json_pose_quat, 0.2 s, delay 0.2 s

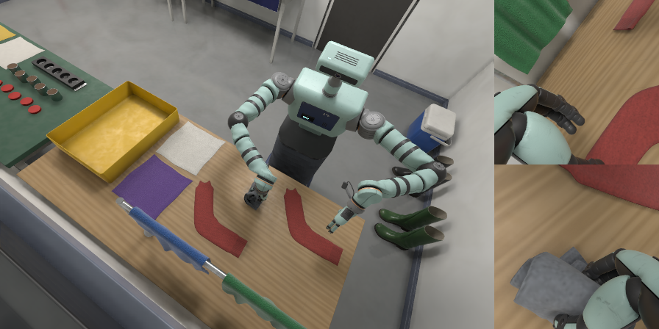R 561 -105 853, -6 -63 -78, 6 78 -63, 22, tips 12 23 104, 18 57 105, 3 57 105. L 565 246 951, 0 0 -100, -97 26 0, 40, tips 13 -13 104, 18 -66 106, 3 -66 106. Base. Camera 1013 -14 1832, -50 -16 -85, -46 88 10
{"right": {"position": [0.561, -0.105, 0.853], "rotation": [0.016, -0.040, -0.942, 0.333], "gripper": 0.022, "thumb": [0.012, 0.023, 0.104], "index": [0.018, 0.057, 0.105], "middle": [0.003, 0.057, 0.105]}, "left": {"position": [0.565, 0.246, 0.951], "rotation": [0.000, -0.610, 0.792, 0.000], "gripper": 0.040, "thumb": [0.013, -0.013, 0.104], "index": [0.018, -0.066, 0.106], "middle": [0.003, -0.066, 0.106]}, "base": [0.000, 0.000, 0.000]}

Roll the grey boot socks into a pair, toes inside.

{"right": {"position": [0.560, -0.095, 0.853], "rotation": [0.022, -0.039, -0.881, 0.471], "gripper": 0.021, "thumb": [0.013, 0.024, 0.104]}, "left": {"thumb": [0.012, -0.012, 0.105], "index": [0.018, -0.065, 0.105], "middle": [0.003, -0.066, 0.105]}}
